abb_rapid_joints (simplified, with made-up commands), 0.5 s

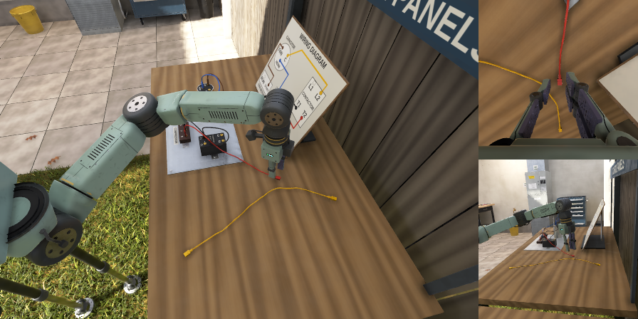R joints -41 101 79 81 84 99 -171, 820 -6 906, 9 0 -100, 77 64 7, 27. Torso joints 573. Base. Camera 541 -371 1522, 25 57 -79, 91 -41 -1
MoveAbsJ [-40.7,100.9,78.6,80.9,84.4,98.8,-171.2], v10, fine, tool0;
g_MoveTo 27.5;
Set_torso [572.8];
Set_base [0.0,0.0,0.0];

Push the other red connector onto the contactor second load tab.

MoveAbsJ [-37.9,100.5,84.2,75.0,81.3,98.2,-170.5], v80, fine, tool0;
Set_torso [571.6];
Set_base [-0.1,0.1,0.0];
